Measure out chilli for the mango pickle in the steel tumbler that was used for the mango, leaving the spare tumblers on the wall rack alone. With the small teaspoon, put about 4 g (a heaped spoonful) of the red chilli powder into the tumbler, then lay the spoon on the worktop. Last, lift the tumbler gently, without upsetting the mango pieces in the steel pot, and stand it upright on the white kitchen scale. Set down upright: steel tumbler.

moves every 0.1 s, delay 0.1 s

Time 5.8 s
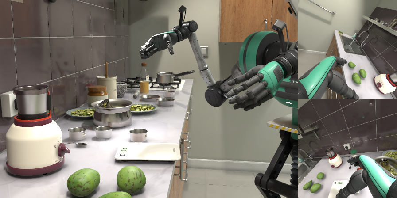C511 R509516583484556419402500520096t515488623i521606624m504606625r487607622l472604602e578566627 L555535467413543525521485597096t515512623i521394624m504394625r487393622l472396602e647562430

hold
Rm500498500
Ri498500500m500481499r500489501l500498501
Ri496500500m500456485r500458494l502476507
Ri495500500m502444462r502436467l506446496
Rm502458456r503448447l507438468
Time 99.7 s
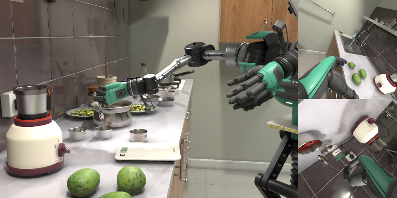C511 R450561575421503561442532425000t515541624i523553625m506553625r490543555l478542551e552522627 L555535467413543525521485597096t515512623i521394624m504394625r487393622l472396602e646562430

R500529495501500499500e492508489
R499525499502500498500e494506493
R499519499503500497500
R499516499505500495500
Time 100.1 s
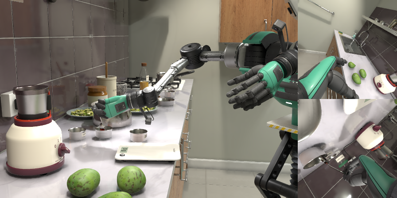C511 R449573573422503562443536426000t515541624i523553625m506553625r490543555l478542551e546523620 L555535468413543525521485597096t515512623i521394624m504394625r487393622l472396602e646562430

R498513498508500492500
R496511496511500489500
R495509495512500487500
R494509494513500486500
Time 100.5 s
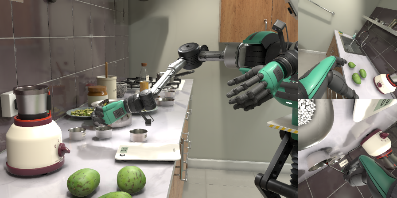C511 R448578572422504563447550431000t515541624i523553625m506553625r490543555l478542551e544523617 L555535467413543525521485597096t515512623i521394624m504394625r487393622l472396602e646562430

R494509494513500487500
R494510494513500487500
R495511496513500487500
R496511496513500487500
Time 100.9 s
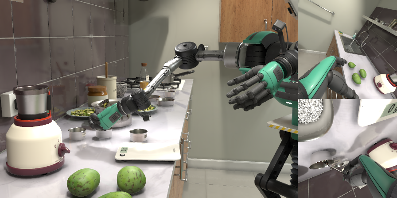C511 R446582570423507563459571443000t515541624i523553625m506553625r490543555l478542551e540522610 L555535467413543525521485597096t515512623i521394624m504394625r487393622l472396602e646562430

R497511497513500487500
R497511497513501487500
R496509497513501487500
R496506496514500486500
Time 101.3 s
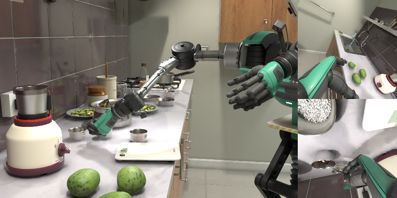C511 R445587568424508565472586458000t515541624i523553625m506553625r490543555l478542551e536522602 L555535467413543525521485597096t515512623i521394624m504394625r487393622l472396602e646562430

R495502495514500486500
R495499495515501486500
R495497495515501485500
R496496495515500485500
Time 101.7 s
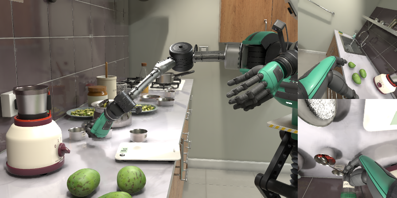C511 R443588567426509567490597477000t515541624i523553625m506553625r490543555l478542551e533522591 L555535467413543525521485597096t515512623i521394624m504394625r487393622l472396602e646562430

R496496495514500486500
R497496496513500487500
R498497497511501489500
R498498497509501491500t501517493m500494498
